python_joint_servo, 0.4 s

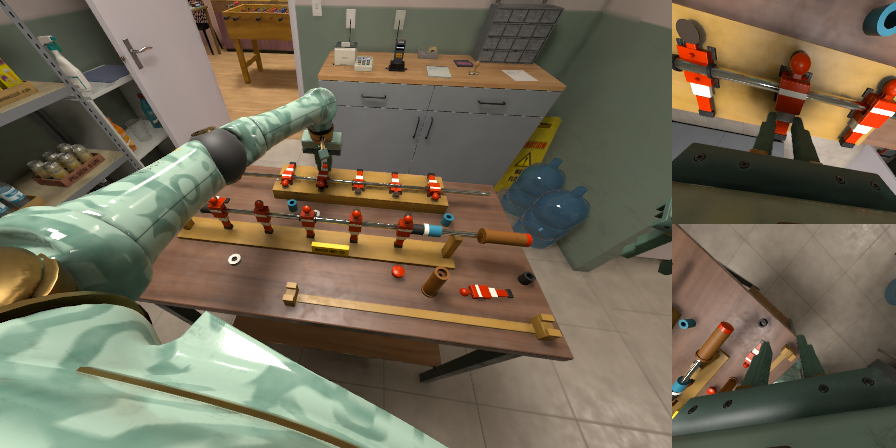R joints 108 60 -99 101 120 -103 89, 507 -345 212, 18 -5 -98, -28 -96 0, 35. L joints 80 26 -69 42 93 -95 61, 662 327 78, 18 6 -98, -31 95 0, 22. Torso joints 371. Base. Head 25 50. Camera 124 33 523, 58 27 -77, 43 -91 0
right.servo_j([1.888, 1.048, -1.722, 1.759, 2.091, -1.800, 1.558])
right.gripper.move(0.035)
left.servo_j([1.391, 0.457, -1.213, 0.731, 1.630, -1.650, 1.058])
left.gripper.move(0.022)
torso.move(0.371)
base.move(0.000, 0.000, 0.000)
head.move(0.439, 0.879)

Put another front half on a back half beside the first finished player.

left.servo_j([1.386, 0.457, -1.208, 0.724, 1.628, -1.637, 1.044])
left.gripper.move(0.014)
head.move(0.437, 0.879)
